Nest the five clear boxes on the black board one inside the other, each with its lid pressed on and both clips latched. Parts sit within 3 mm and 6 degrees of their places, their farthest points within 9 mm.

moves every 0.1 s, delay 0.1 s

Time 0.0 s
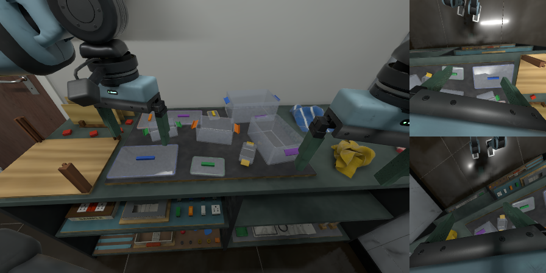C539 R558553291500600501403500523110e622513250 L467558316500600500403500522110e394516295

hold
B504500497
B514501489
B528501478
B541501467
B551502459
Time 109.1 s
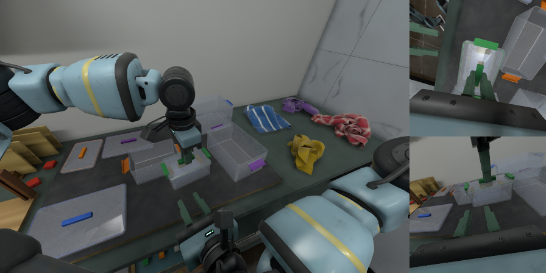C539 R492594300453526584587500549030e581549285 L490591326501600500451501587012e413530310

R499501501 L501530499
R494501506 L500522500
R488503512 L499514500
R482505518 L499509500
R477506523 L500508500
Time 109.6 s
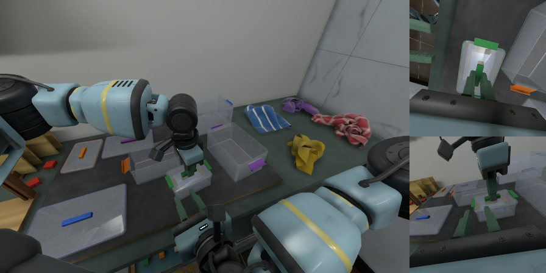C539 R488595304453526584587500549030e580549285 L490604326500600500450500587012e415536311

R476506525 L500508500
R477505523500499500500e483502502 L500507500
R483504517e487499502 L499507500
R489503512
R495502506
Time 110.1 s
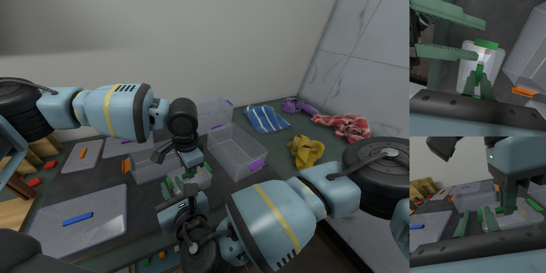C539 R477597316452526584587500549030e571551287 L490606326501600500450500587012e415538312

hold
hold
R499506502
R498511503
R498511502
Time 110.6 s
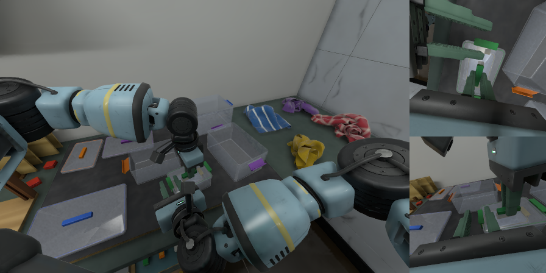C539 R476599317452526584587500549030e570551287 L490605326501600500450500587012e415538312

R498509500
R494505497
R490503494
R488503494
R484502491 L500507501500500500500
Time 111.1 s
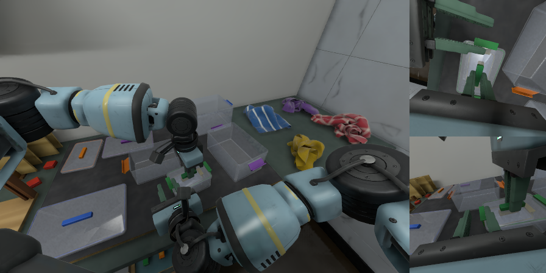C539 R474602316454525585588499548031e567555287 L490606326501600500450500587012e414538312

R481502489
R479502487 L503507502
R481501487
hold
R500500501
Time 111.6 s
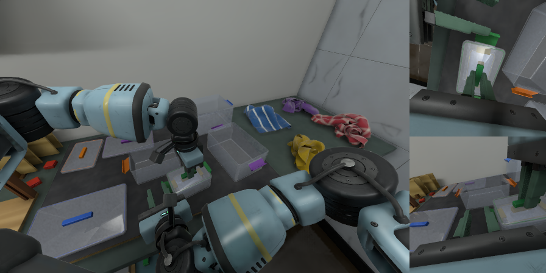C539 R468602312453526584587499549030e561557287 L490605326500600500450500587012e415538312

hold
hold
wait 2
R500501502
hold
hold
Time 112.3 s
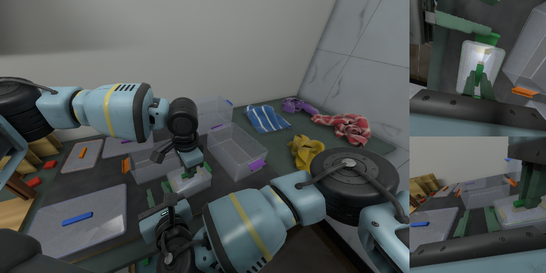C539 R467602313452526584587500549030e561557287 L490605326500600500450500587012e415538312

hold
R500505500
R500510500
R500513500
R501512500
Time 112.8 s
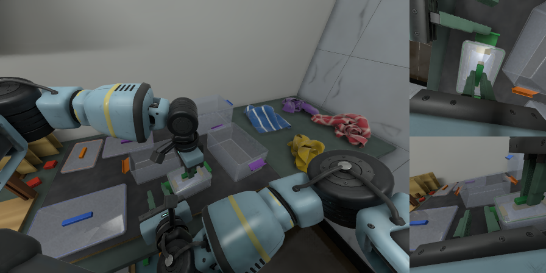C539 R467605312452526584587500550030e561558287 L490606326500600500450500587012e415538312

R504503498
R506493493e503492501
R510484486 L499505500
R513478482 L498503500
R519480488500501500500 L494500498500501500500
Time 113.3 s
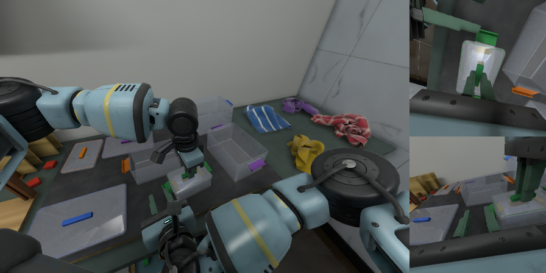C539 R471602308452526584587500550030e562557287 L490606326500600500450500587012e415538312

R525485497500502500500 L489497495500502500500
R529492506500502500500 L482497492499503500500
R532497514500503500500 L478498489499503500500
R534500517500503500500e531490495 L477500489500503500500
R532500517500503500500e530490494 L480501491500503500500
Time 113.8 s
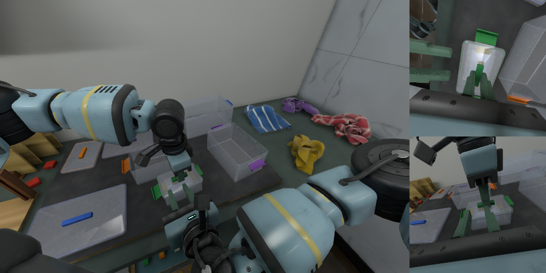C539 R486596309456526586589500546030e575551286 L482605322500600499454501589012e407538309

R526500519e524494493 L487504494500502500500
R517502521500502500500e516494496 L494506497
R505504525 L498506499
R495505526 L499507499e500500500
R492504520
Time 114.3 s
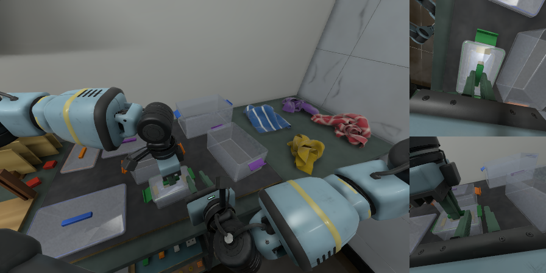C539 R495597321458526587590500543030e585547284 L477605320500600500456500590012e401538306

R494503513
R497502506
hold
hold
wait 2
R500505502
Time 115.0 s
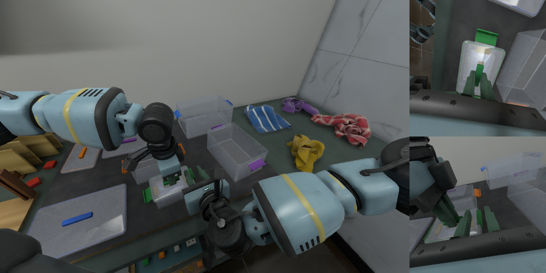C539 R493598326458526587590500543030e583548284 L477605320500600500456500590012e401537306

R500510503
R500511502
R501509502
R506505503
R512504505
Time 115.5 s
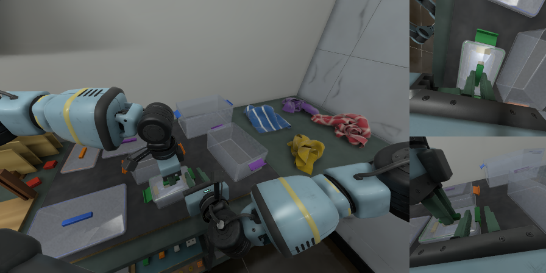C539 R493601327458525587590500543030e583551284 L477605320500600500456500590012e401537307

R514503507
R516503509
R521503511
R523502512 L494507499499501501500
R522502511
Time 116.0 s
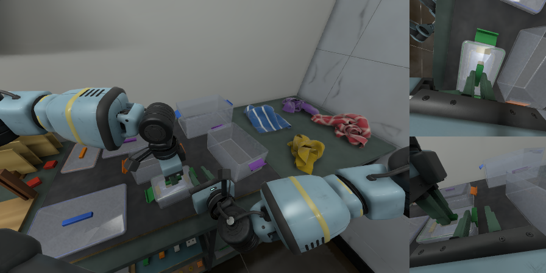C539 R496601328455525586589502546032e588551283 L479605320502600501456500590012e402537307

hold
hold
L498507499
hold
hold
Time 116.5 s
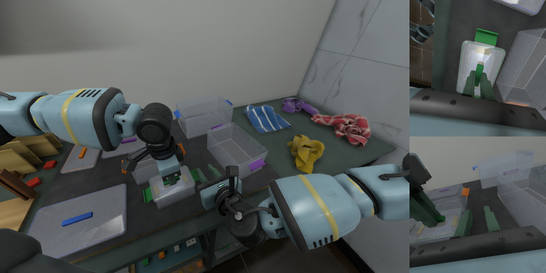C539 R502602331458526587590500543030e591550282 L477605320502600500457500590012e401537306

hold
R499500501
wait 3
R496499499500500500470
R492498497e492497503
R490500496
R490503497
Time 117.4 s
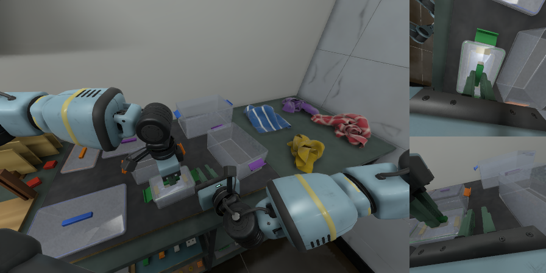C539 R500601330458526587590500543012e589549282 L477606320502600500457500590012e401538306

R494507498
R498510500
R500511501 L499505500499500501500
R498511499 L500503501499500500500
L500501501
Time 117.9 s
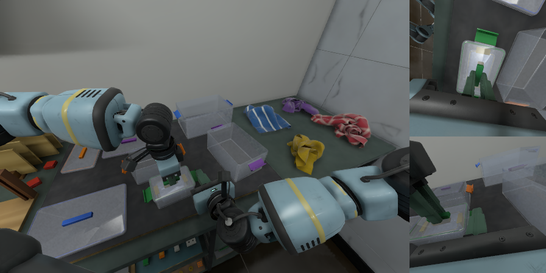C539 R497605329458526587590500543000e587552283 L477606320502600500457500590012e401538306

L500499500
L500497500
L501494500
R501502500 L501490501
L500489501
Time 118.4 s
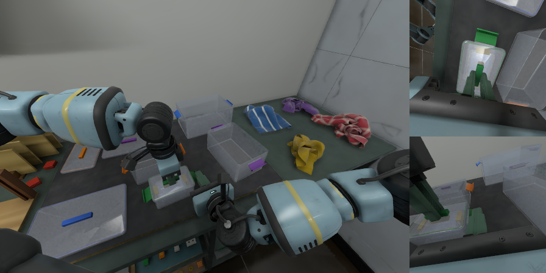C539 R497606329458525587590500543000e586554283 L477605319501600499457501590012e401537306

L500494500
hold
L500501500
hold
L499500500
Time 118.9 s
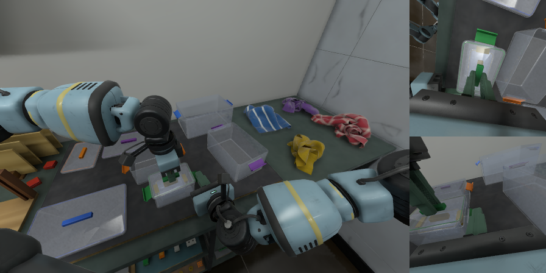C539 R497606329458526587590500543000e586554283 L477602320502600500457501590012e401536306

L498496500
L496491501
R500500501 L489487502
R500498500 L480484504
R500495499 L469485507
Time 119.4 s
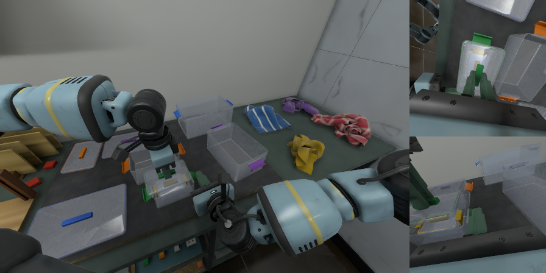C539 R497606329458526587590500543000e586554283 L473597320502600500457501590012e398535304

R502492499 L461489508500500500500e468499478
R505485497 L456494509e467501475
R508478494500499500500 L453498510e467505473
R512474493500497501500 L452499510
R516474492500494501500 L451500510
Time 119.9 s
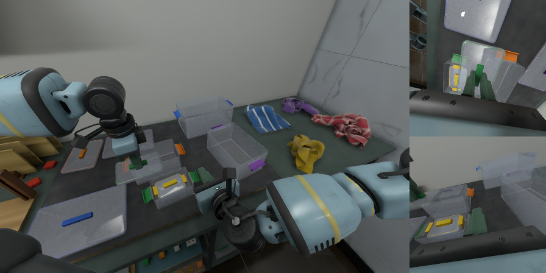C539 R500598327457526587590500544000e590548282 L450593325502600500457501590012e382536292

R520477492500489500500 L451501510
R522482493500486500500e541476476 L452501510
R524486493500484500500 L453502510
R525487493500482500500 L454505510
R525487493500481500500 L459512509
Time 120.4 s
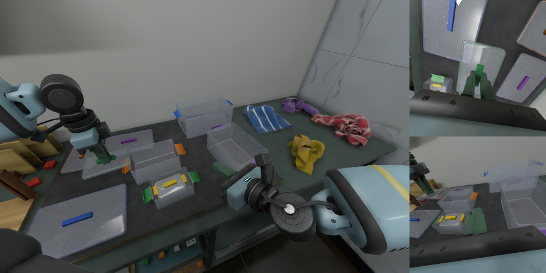C539 R512587323438526574577500564000e609536271 L423594330502600499457501590012e368541277

R525488493500481500500 L467519507
R525488493500481500500 L478527505
R526489492500481500500 L487533503501500500500
R527489492500481500500 L495532501
R528489492500482500500e516538472 L499528500
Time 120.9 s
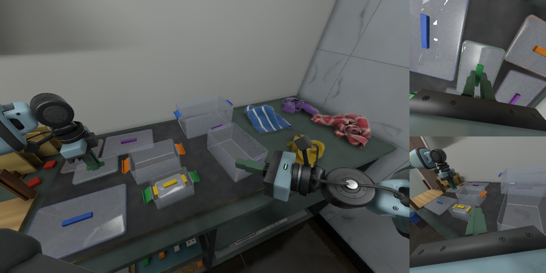C539 R526580319416526548549500587000e631544250 L409607333502600500457501590012e364546270

R528489491500482500500e509524481 L500521500e501500502
R525487491500481500500 L500513500
R523488492500482500500 L500509501
R521490493500485500500 L500509500
R515493494500489500500 L500507500
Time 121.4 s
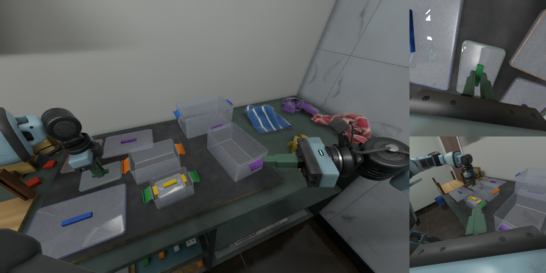C539 R541574315405527518518499598000e636556241 L409616333502600500457501590012e364546270

R509496496500493501500 L500505500
R503498498 L500503500
hold
hold
hold
L500501500500500500520
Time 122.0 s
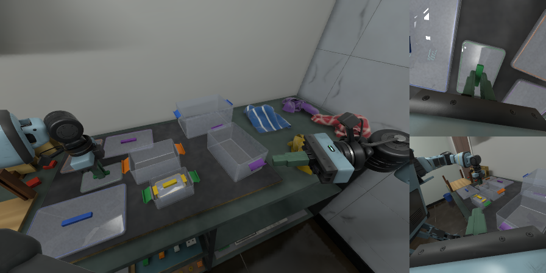C539 R544572314404526510510499600000e635557241 L409618333501600500457500590012e365547271

hold
hold
hold
hold
L501499500
L502495499
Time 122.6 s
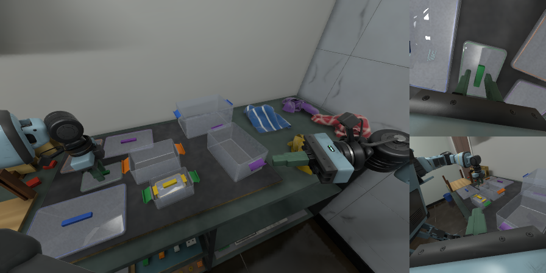C539 R544572314404526510510499599000e635557241 L409618333501600500457500590032e365547271

L504489499
L510483498
L518478496
L528475494
L536474492499499500500
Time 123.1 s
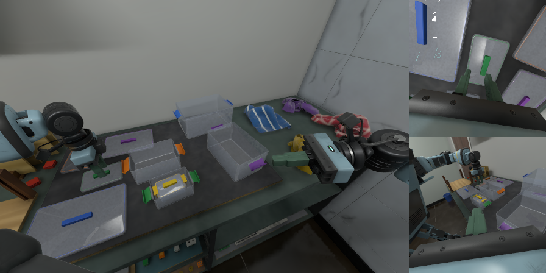C539 R544572314404526510510499599000e636557241 L415610331502600500457500590032e365545272

L542477491
L544481491500499500500e516489524
L545485490e519488524
L546490490500499500500e522489526
L546495490e525490527
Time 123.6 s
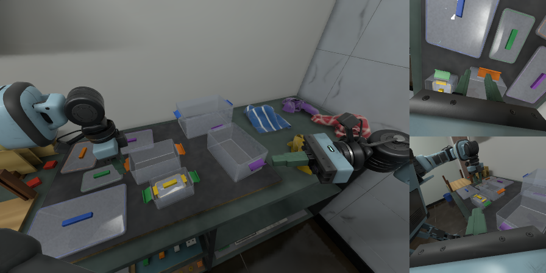C539 R544572314404526510510499599000e635557241 L439599327501600500455500589032e373541283

L546499490500499500500e529491528
L546503490
L545506490499499500500
L541508491
L534510493
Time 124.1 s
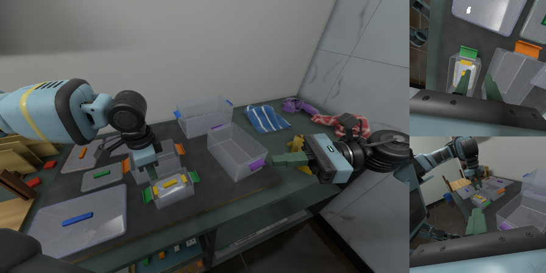C539 R544573314404526510510500599000e635557241 L465600322501600500453501589032e389537298

L525509495e521499513
R500500500 L516507497500499500500
L508503498
hold
L500500500
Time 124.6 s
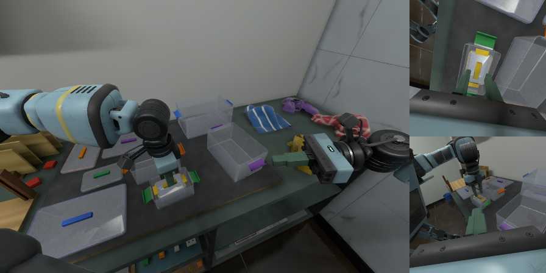C539 R544572314404526510510499600000e635557241 L475603319500600500453500588032e399537305

hold
hold
L500504500
L500508500
L500510500
L500511500
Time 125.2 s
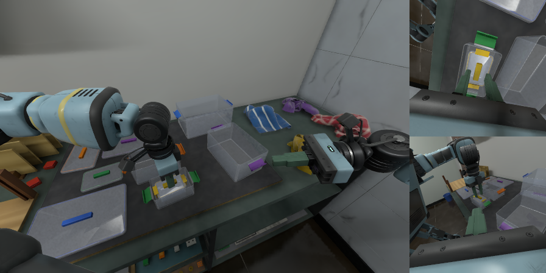C539 R544572314404526510510500599000e635557241 L475606319501600500453501588032e400537305

L500510500
L500507500
L500504500
hold
hold
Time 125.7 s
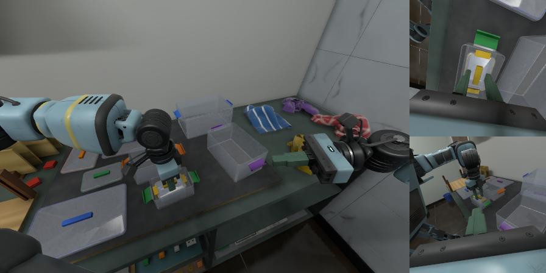C539 R544572314404526510510500599000e635557241 L475610319500600500453501588032e400540306

L500500500500500500468
hold
hold
hold
hold
hold
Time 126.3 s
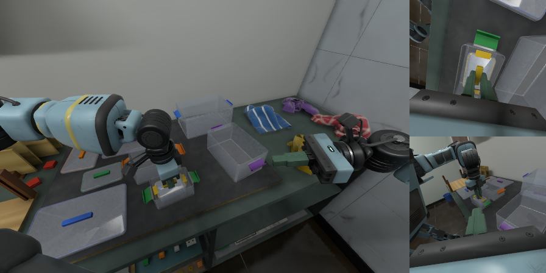C539 R544572314404526510510500599000e635557241 L475610319500600500453501588012e400540306

hold
L500498500
L500497500500501500500
L503497499500503500500
L505499499500504500500
L503501499
L501503500
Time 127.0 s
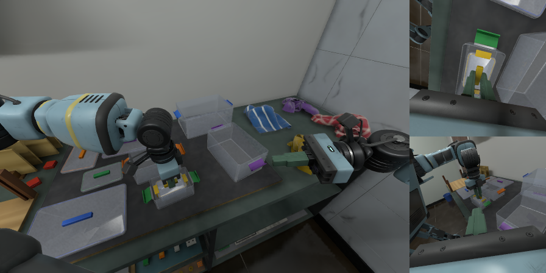C539 R544572314404526510510499599000e635557241 L476609319500600500456501590012e401539306

hold
L500501500
hold
hold
L500500500500500500520
hold
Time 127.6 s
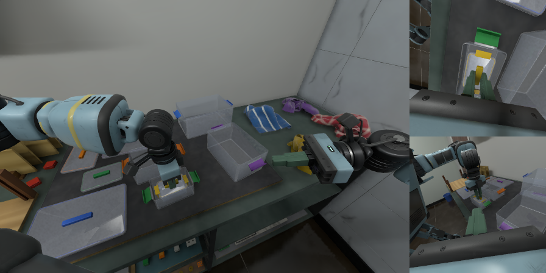C539 R544572314404526510510500599000e635557241 L476610319500600500456501590012e401540306

hold
hold
hold
L500499500
L500496500
L498490500
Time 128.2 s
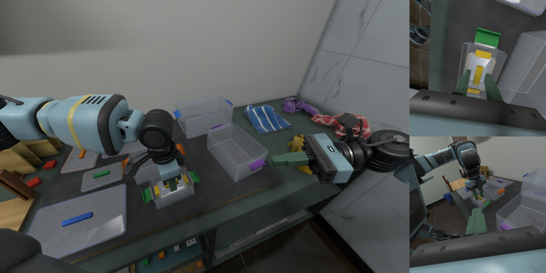C539 R544572314404526510510500599000e635557241 L476609319500600500456501590032e401540306

L495484501
L488479503e489488493
L480478504
L470480506
L463484508
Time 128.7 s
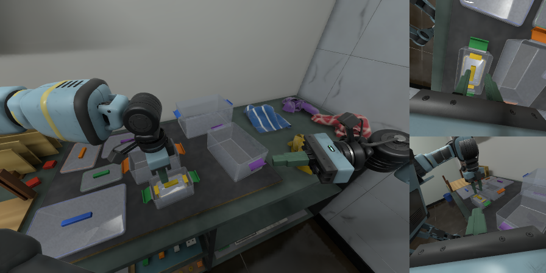C539 R544572314404526510510499599000e635557241 L469599320501600500456501590032e396535303

L458491509
L455496510e468504474
L453499511e471503473
L454501511
L455505510
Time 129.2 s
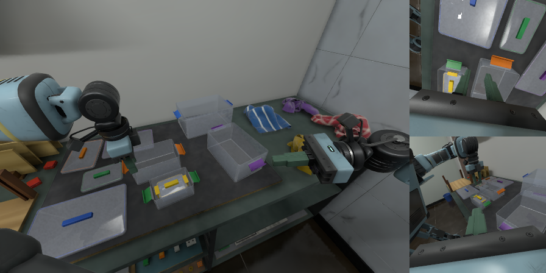C539 R544572314404526510510499599000e635557241 L445596326501600499456501590032e379537289

L456508509
L457513509
L458518509
L461522509
L465523508
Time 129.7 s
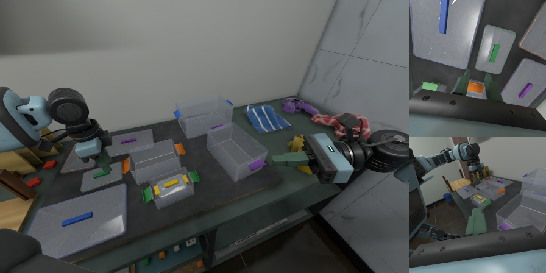C539 R544572314404526510510499599000e636557241 L421603331500600499456501590032e368543276

L472520506
L480516504
L489511503
L495506502
L499503501
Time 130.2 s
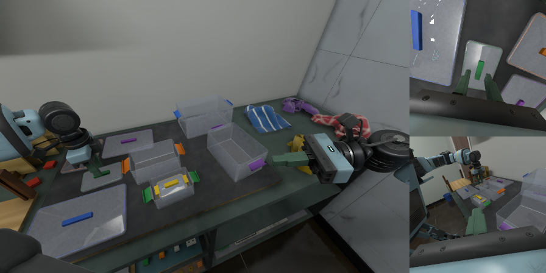C539 R544572314404526510510499599000e636557241 L409612333500600499456501590032e365546271

hold
hold
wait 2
L500499500
L501499499
hold
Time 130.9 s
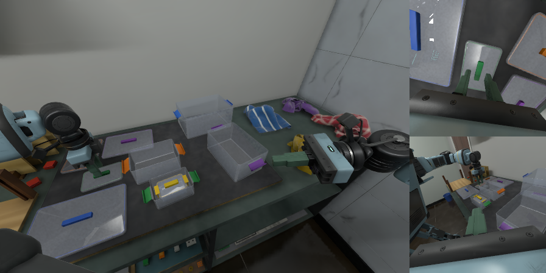C539 R544572314404526510510500599000e635557241 L409612333500600499456501590032e365546271

hold
L499503501
L499507502
L499510502
L500511501
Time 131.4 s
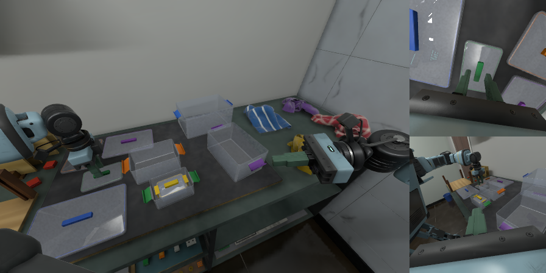C539 R544572314404526510510500599000e635557241 L409614333500600499456501590032e365547271

L500510500
L500508500
hold
hold
L500500500501500500468
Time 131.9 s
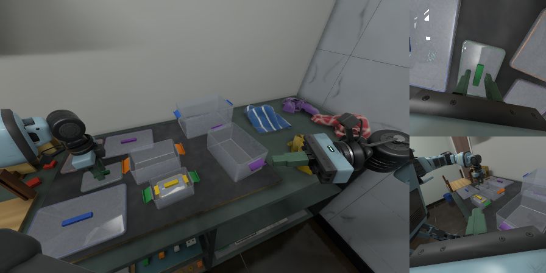C539 R544572314404526510510500599000e635557241 L409618333500600499456501590032e365547272

hold
hold
hold
hold
hold
L500497500
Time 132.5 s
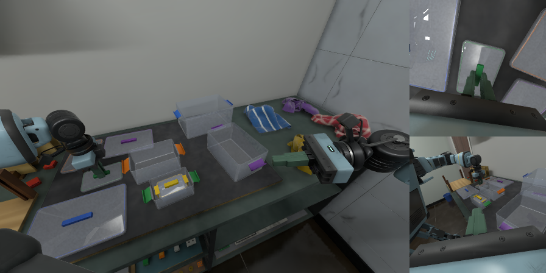C539 R544572314404526510510500599000e635557241 L409618333500600500457500590012e365547271

L500492500
L500484500
L500475500e499493500
L503467499e500492499
L507462499e500492502
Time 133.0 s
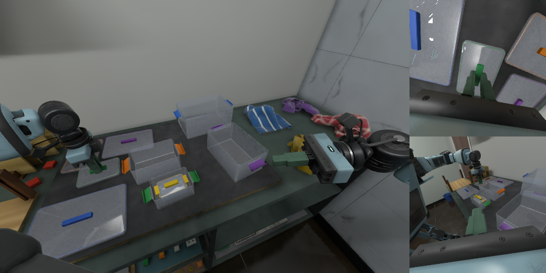C539 R544572314404526510510499599000e636557241 L409609333500600500456500590012e365546271

L514465497e503492505
L523470495e506492510
L532480493e509492514
L540489491e512492519
L544495490e516491522
